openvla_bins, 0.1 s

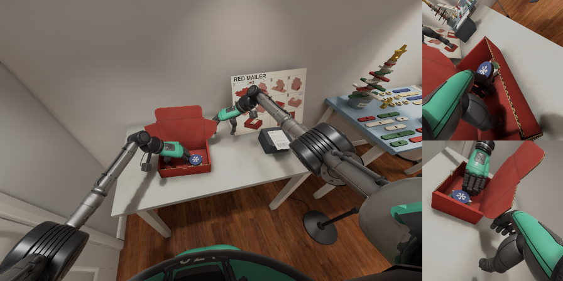R 59 -43 724, -7 70 71, -100 -9 -1, 66, tips 15 6 124, 21 87 125, 4 87 125, -13 88 122, -27 88 110. L -151 102 696, -2 57 82, -98 17 -14, 46, tips 15 -15 124, 21 -76 125, 4 -78 125, -13 -78 122, -28 -80 109. Base. Head -8 46. Camera 607, 1 -66 -75

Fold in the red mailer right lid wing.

128 128 128 128 128 128 175 128 128 128 128 128 128 128 128 128 128 128 128 128 128 128 128 128 128 128 128 128 126 128 128 128 128 128 128 128 128 128 128 128 128 128 128 128 128 128 128 128 128
